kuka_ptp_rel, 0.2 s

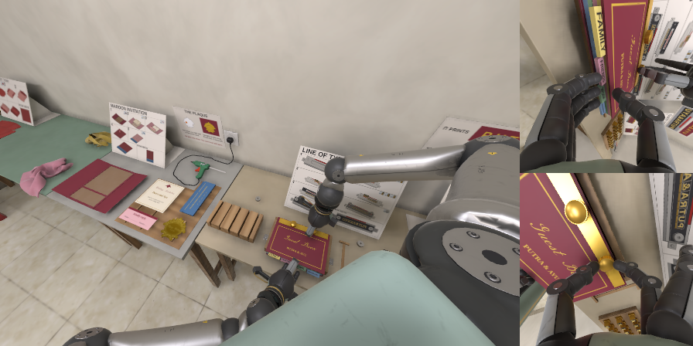R joints 73 78 -104 124 -66 -20 -159, 336 -374 83, 1 -1 -100, 37 -93 1, 19, tips 0 -19 144, 23 100 131, 0 18 146, -23 101 131. L joints 34 12 -113 108 28 -48 -147, 258 -231 67, 37 -72 -58, 26 -52 81, 16, tips 0 18 144, 23 -16 146, 0 -16 147, -23 -16 146. Torso joints 830. Base. Head -26 46. Camera 125 -38 758, 62 -30 -72, -44 -90 0

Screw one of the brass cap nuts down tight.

R: PTP_REL {A1 -0.72, A2 -0.11, A3 0.93, A4 -0.11, A5 -0.39, A6 0.10, A7 12.15}
R: GRIP(0.0)
R: SET_thumb({thumb_x 0.0, thumb_y 6.4, thumb_z -3.1})
R: SET_index({index_x 0.0, index_y -2.9, index_z 2.5})
R: SET_middle({middle_x 0.0, middle_y -8.2, middle_z -4.7})
R: SET_ring({ring_x 0.0, ring_y -2.7, ring_z 2.2})
L: PTP_REL {A1 0.01, A2 0.01, A3 0.04, A4 -0.01, A5 -0.08, A6 0.01, A7 0.06}
L: GRIP(16.5)
